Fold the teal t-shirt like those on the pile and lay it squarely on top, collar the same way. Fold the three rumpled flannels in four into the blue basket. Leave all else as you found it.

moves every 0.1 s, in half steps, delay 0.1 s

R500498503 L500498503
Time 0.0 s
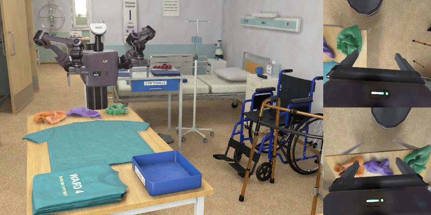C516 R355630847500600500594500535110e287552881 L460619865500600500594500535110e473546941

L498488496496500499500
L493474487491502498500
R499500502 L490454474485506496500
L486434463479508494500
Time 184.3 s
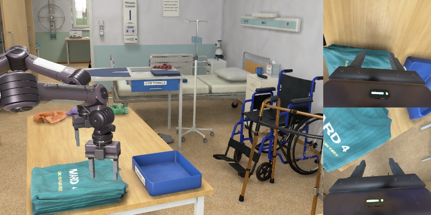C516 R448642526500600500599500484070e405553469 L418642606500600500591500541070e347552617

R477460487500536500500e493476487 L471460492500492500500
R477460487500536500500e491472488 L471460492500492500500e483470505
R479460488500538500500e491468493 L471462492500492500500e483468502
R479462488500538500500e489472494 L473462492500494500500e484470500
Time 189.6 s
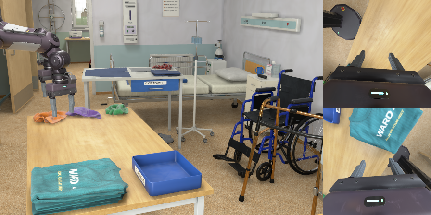C516 R398604593500600500435500424070e357523530 L364604671500600500571500571070e293523693

B498567499
B498568499
B497568499
B497568499
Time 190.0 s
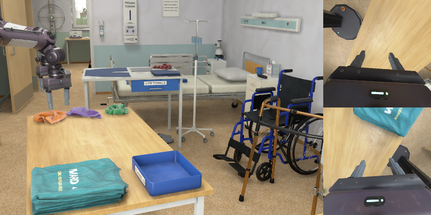C516 R386604620500600500435500424070e345523557 L353604698500600500571500570070e281523721

B498568499
B498568499
B498567499
B498566499
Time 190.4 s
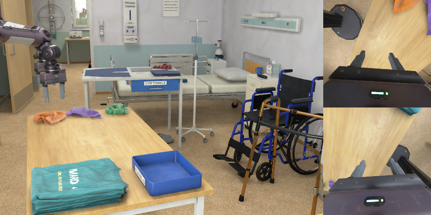C516 R374604647500600500435500424070e333523585 L341604726500600500571500570070e269523748

B498564499
B498563499
B498561499
B498559499
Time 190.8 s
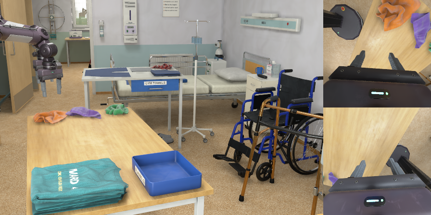C516 R363604674500600500435500424070e321523611 L330604752500600500571500570070e258523775

B498556499
B498554499
B498551499
B498548500
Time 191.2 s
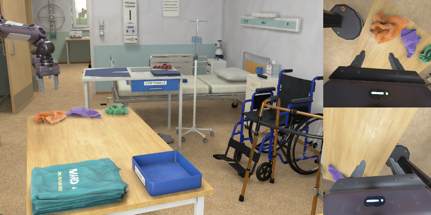C516 R353604697500600500435500424070e311523634 L320604775500600500572500570070e249523798

B498545500
B499542499
B499538499
B499534500
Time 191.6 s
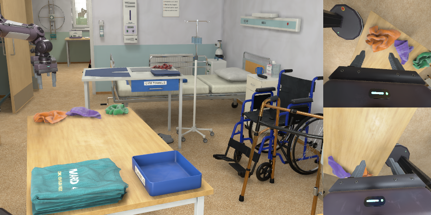C516 R345604715500600500434500425070e303523653 L312604794500600500572500570070e241523817

B499530500
B499526499
B499522499
B499518500
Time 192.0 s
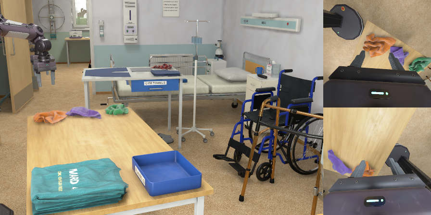C516 R340604728500600500434500425070e298523665 L307604806500600500572500570070e236523829

B500513500
B500509500
B500505500
B500502499
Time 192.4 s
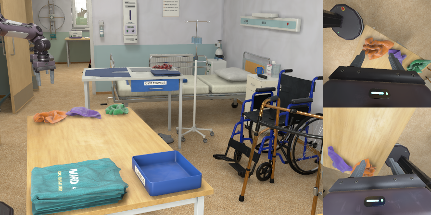C516 R337604733500600500434500425070e295523671 L305604812500600500572500570070e234523835

B500504496
B500508491
B500513487
B500518483
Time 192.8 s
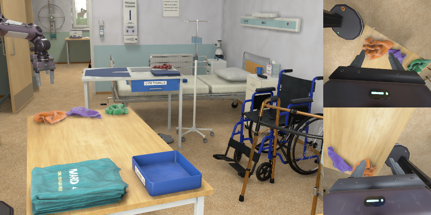C516 R337604732500600500433500426070e294523672 L305604812500600500573500569070e234523836

B500523479
B501526474
B501530470
B501534467
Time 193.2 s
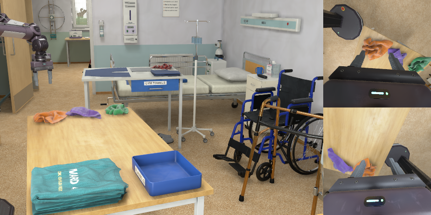C516 R333604733500600500429500430070e287523675 L307604814500600500577500564070e238523843

B501538463
B502541459
B502545455
B502548452
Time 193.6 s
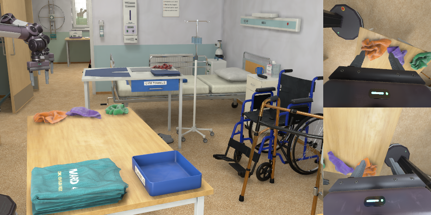C516 R328604734500600500421500439070e275523681 L311604817500600500584500555070e246523854

B502551450
B503554447
B503557444
B503559442
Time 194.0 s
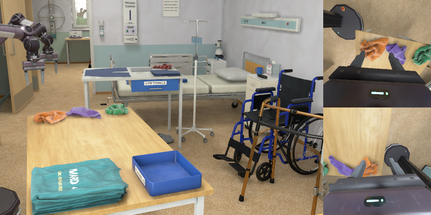C516 R321604735500600500413500451070e260523692 L317604821500600500591500541070e258523867

B503560440
B504562438
B504564436
B504566435
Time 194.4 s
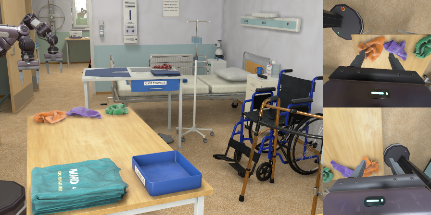C516 R312604739500600500405500468070e245523707 L324604824500600500597500523070e275523880

B504567434
B504567434
B504567434
B504568433
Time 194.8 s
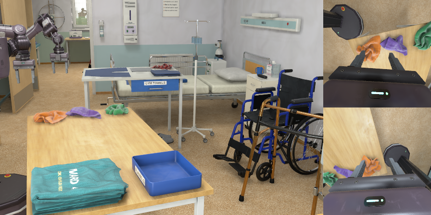C516 R304604745500600500401500488070e232523727 L333604825500600500600500503070e296523890

B504568433
B504567433
B504566435
B504565436
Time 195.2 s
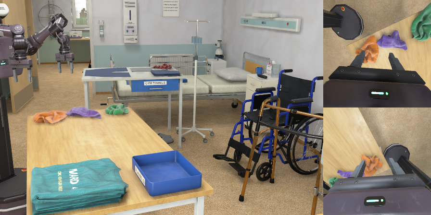C516 R298604752500600500400500509070e223523750 L342604825500600500598500483070e319523896

B504564437
B504562438
B503560440
B503558443
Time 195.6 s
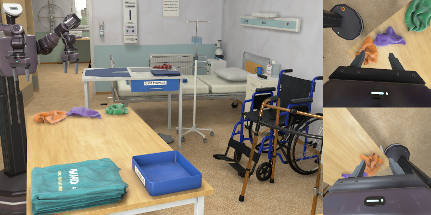C516 R293604760500600500404500528070e219523773 L351604823500600500593500464070e342523897

B503556445
B503553448
B502550450
B502547454
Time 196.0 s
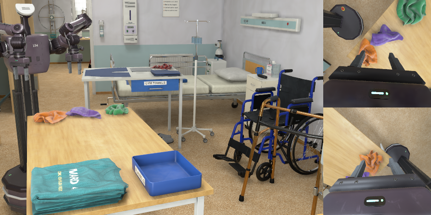C516 R290604768500600500410500544070e219523793 L358604820500600500586500448070e362523894

B502543457
B501540460
B501536464
B501533468
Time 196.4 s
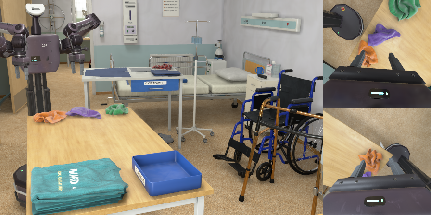C516 R289604774500600500417500556070e222523808 L363604816500600500578500437070e377523890

B501529472
B501524476
B500520480
B500516484
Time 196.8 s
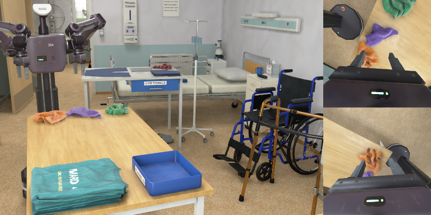C516 R289604779500600500422500563070e225523818 L366604814500600500572500431070e386523886

B500511488
B500507493
B500504497
B504508500
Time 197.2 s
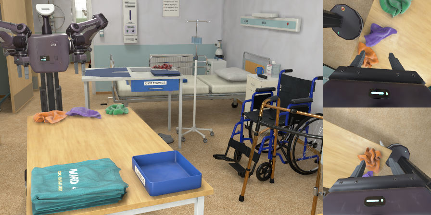C516 R288604781500600500425500566070e226523823 L367604813500600500569500428070e390523884

B510519500
B517533499
B522543499
B525549499
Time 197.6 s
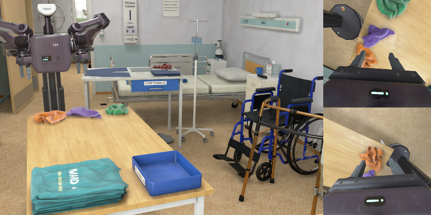C516 R294604779501600500425501566070e235523822 L373603811501600500569500428070e399523882

B525549499
B523545499
B518536499
B512523498
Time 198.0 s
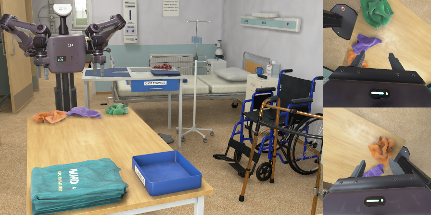C516 R321604777499600500425499566070e258523819 L400605808499600500569501428070e423523879

B505509499
hold
hold
hold
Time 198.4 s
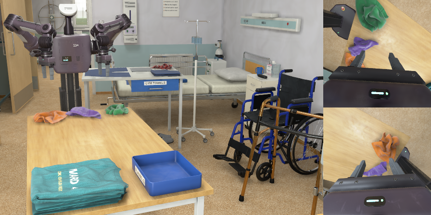C516 R326604776500600500425500567070e264523819 L406604807500600500569500427070e429522878

hold
hold
hold
hold
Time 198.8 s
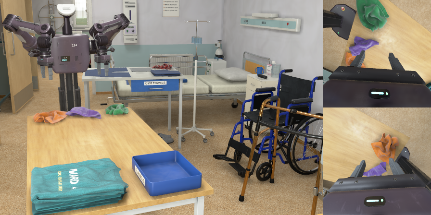C516 R326604776500600500425500567070e264523819 L405604807500600500569500427070e429523878

hold
hold
R499506502500500500466 L488504506500508500466
R500516500500498500500 L480512510500516500500
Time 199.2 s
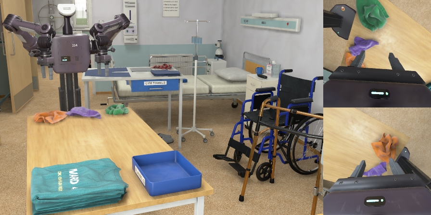C516 R326604776500600500425500567070e264523819 L405604807500600500569500427070e429523878

R500528497 L467520513500526500500
R500534497500496500500 L458524515500532500500
R498536499500496500500 L454526517500536500500
R497534498498496499500 L452526519500536500500
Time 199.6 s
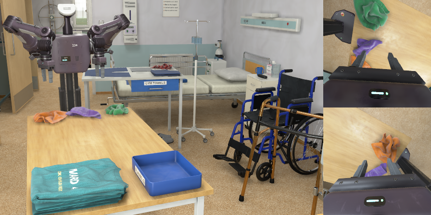C516 R326610775500600500424500565052e265526817 L399608809500600500554500416058e429523877

R498536499498496499500 L454526517500536500500
R498536499500496500500 L454528517500536500500
R500536500500496500500 L452530516499536502500e484502482
R501534498500496500500 L455530515499536502500
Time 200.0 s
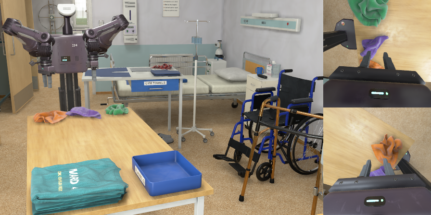C516 R326618774500600500422500563036e265530814 L388614813500600500529500404036e427524874

R500534500 L455530515500536500500
R500534500500496500500 L453530514500536500500
R498536499 L453532514500536500500
R500536500498496499500 L456532514500536500500
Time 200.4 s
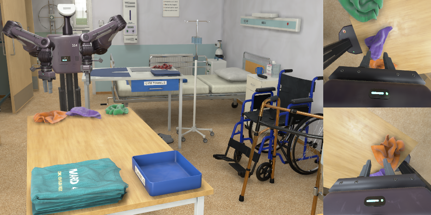C516 R326626773500600500420499561036e265533812 L378621815500600500501500400036e423525870

R500534503498496499500e501528486 L455534513499536502500
R500534503500496500500e504530485 L453534514499536502500
R500536500500496500500e507524488 L452536513500536500500
R502536501 L452536513500536500500
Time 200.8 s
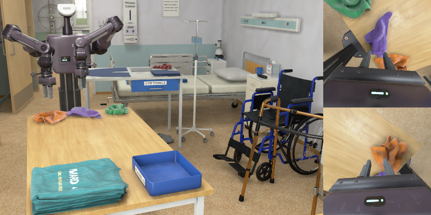C516 R326634773500600500419500558036e265538809 L368629818500600500473500404036e418527864

R502536504500498500500e507528488 L452538513500536500500
R502536504500496500500e504536485 L452538513499536502500
R500536503e504532488 L453540511499534502500
R500536503500498500500 L453542511500534500500e454516471
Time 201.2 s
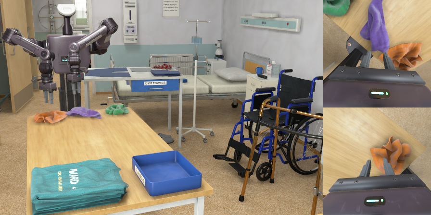C516 R326643773500600500417500556036e266544807 L357638820500600500448500415036e410530857

R502536504500496500500 L453542511500536500500e451518472
R503534502498496499500 L451542510499536502500e453520473
R505536504 L451544510499536502500
R505534504499496502500 L453546511500536500500
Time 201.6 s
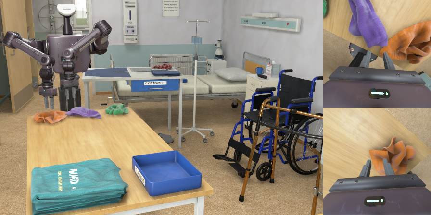C516 R326651773500600500416500554036e267549805 L346648822500600500427500432036e399533851

R505534504e512532491 L454546510500536500500
R505534504500496500500e505538491 L455544508499534502500e458538479
R502528504e505530494 L461536508499528502500e473544479
R503520502 L472526506500522500500e486544482
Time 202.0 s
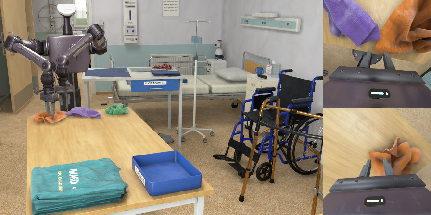C516 R327659773500600500415500552036e269555804 L335658824500600500411500455036e389540846

R503512502 L483516505500514500500e494534488
R502504504 L493508505e501522493
Le502510497
hold
